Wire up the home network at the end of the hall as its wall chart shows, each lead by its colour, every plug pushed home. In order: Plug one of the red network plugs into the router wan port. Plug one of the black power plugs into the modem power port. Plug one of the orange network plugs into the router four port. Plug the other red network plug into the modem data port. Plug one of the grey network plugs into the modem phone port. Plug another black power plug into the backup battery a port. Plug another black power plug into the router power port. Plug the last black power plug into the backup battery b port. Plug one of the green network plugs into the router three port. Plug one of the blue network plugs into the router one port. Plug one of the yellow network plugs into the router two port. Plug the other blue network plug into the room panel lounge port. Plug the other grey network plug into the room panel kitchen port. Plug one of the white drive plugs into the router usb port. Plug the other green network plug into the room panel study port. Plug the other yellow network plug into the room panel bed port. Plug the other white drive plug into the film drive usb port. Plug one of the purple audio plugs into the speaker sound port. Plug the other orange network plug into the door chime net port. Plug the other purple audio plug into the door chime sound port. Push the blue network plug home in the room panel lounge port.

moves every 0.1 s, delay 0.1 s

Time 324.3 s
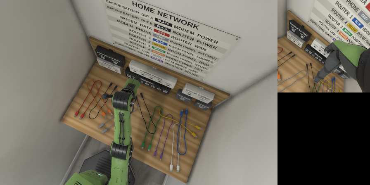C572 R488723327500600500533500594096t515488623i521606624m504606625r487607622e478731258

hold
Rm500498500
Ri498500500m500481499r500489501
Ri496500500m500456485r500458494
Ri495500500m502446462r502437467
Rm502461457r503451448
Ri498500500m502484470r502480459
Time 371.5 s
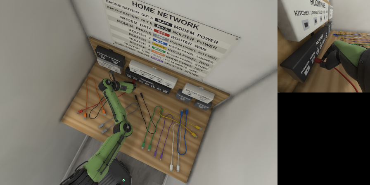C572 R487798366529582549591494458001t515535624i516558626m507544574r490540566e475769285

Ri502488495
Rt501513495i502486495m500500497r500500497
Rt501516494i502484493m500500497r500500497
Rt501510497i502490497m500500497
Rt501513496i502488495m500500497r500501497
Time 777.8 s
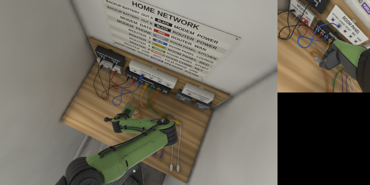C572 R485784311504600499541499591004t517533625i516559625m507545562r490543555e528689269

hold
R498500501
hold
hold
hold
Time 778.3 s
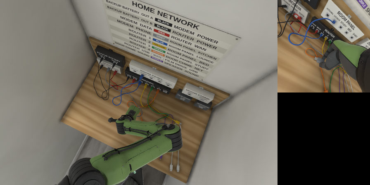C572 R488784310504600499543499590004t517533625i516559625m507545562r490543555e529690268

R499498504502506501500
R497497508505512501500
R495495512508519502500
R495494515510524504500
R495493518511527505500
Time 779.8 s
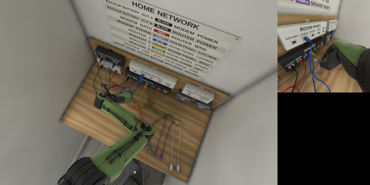C572 R481772342515588546598492485003t514534624i516558625m507545562r490543555e501718274

R506481538508522501500
R508491532502514501500t504531486
R508500525498506501500
R507504518497501501500
R506504513498500501500
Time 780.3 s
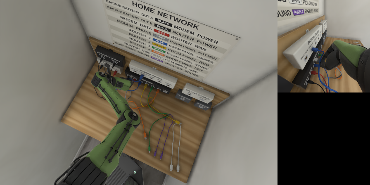C572 R485766361528584546588497453003t515534624i516558625m507545562r490543555e484716289

R503503507t503523491i504479491
R501501502500499500500t502515495i502487496
hold
hold
hold
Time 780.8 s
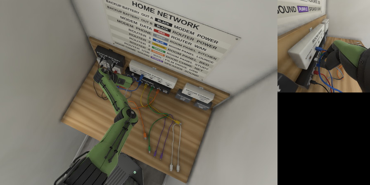C572 R486767363527585545588497453003t515535624i515560626m507545562r490543555e484715290

hold
hold
R500501501
hold
hold
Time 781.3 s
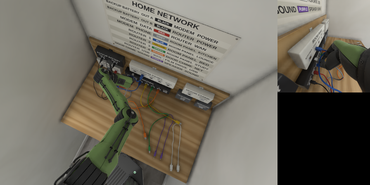C572 R486767363527585545588497453003t515535624i515560626m507545562r490543555e484715290

R500500500
hold
R502499503498500500500
R505497509495501500500
R506496511495501501500
R505498509
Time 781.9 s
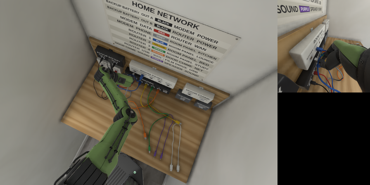C572 R487766365527587541588495453003t515535624i515560626m507545562r490543555e481714293

R503499506t502517494i503482493
R502499505t502520493i504479492
R502500503t502523491i504477490
Rt503526490i504474489
Rt503527488i502471486
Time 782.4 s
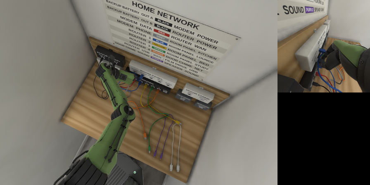C572 R488766367526588540588495453002t515536624i519560626m507545562r490543555e480713294

R500500503500499500500t504528487i500470485
hold
hold
hold
R498498504500500501500
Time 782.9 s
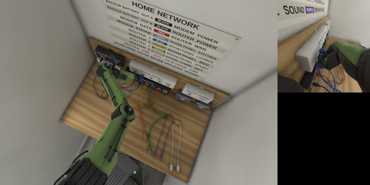C572 R489766368526588540588495453001t513536624i516561626m507545562r490543555e480713294

R497496507t507535482i507463480
R498496508500499502500t507536481i507462478
R499498508
R500500506i508461478
hold
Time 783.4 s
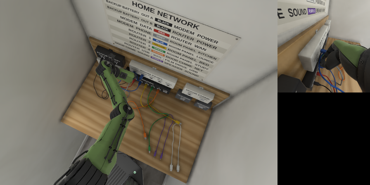C572 R488765369525589539588496453001t513537624i515561626m507545562r490543555e479712296

R499500505
hold
hold
R500499507
R500498509500499501500
R500498510
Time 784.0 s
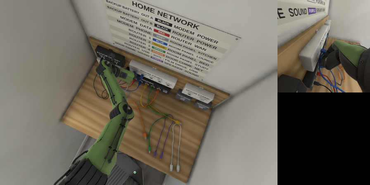C572 R488765369525589539588496453001t513537623i515561626m507545562r490543555e479711296

R500499511501499502500
hold
hold
hold
R501500509
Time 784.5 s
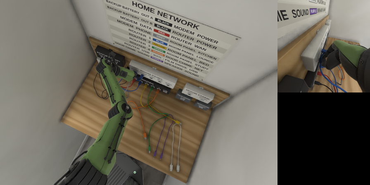C572 R488764370524589538588497452000t511540623i515564626m507545562r490543555e477710297

R502500511
hold
R501501511501498501500
R501501511
hold
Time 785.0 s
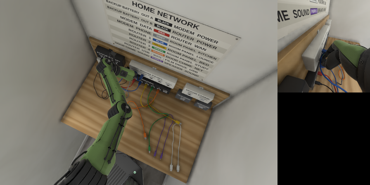C572 R488764371523590538588497452000t509541622i515564626m507545562r490543555e477710297

hold
R500501512502498501500
R500500513502498502500
R500500513
R500501513
hold
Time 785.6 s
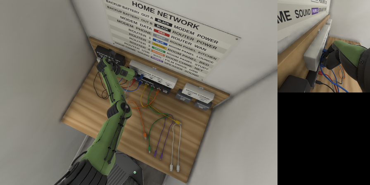C572 R488764372522590538588498452000t507543621i515566626m507545562r490543555e476709298

hold
hold
R504497509501498499500
R506494507501498498500t512528485i509455478
R506494507t511519491i507464485m500500502r500499502
R505494506t510501500i503483495m500499504r500499505
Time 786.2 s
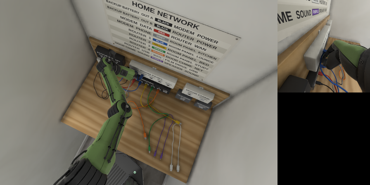C572 R489764372524590538588497453000t506543621i515566627m507545562r490543555e477710298

R505494506502499500500t509488503i501498499m500499510r500496507
Rt509487503i500500499m500499506r500497507
Rt506488502r500499506
R500499502t506488502i500504500m500500502
Rt506487502
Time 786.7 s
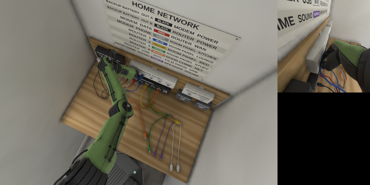C572 R490762373524589539588497453003t513535623i515562625m507543571r490540566e478709298

R500499502t506486502i499505500
Rt506486503i499506501m499500502
Rt506485503i499507501
Rt507484504i499508502m500500502
Rt507483504i499509502
R500500501501499500500t507481504
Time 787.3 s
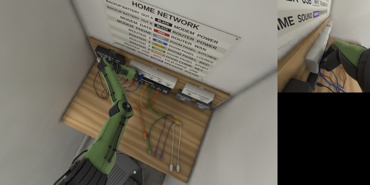C572 R490762373524589539588497453004t514534623i515563625m506543574r490540566e478709298

R495506490506500498500t507480503i499509501
R491510478511501497500t507479502i499509501
R494508480509501498500t503486501
R498503490t496507499
Rt494513499i499500500
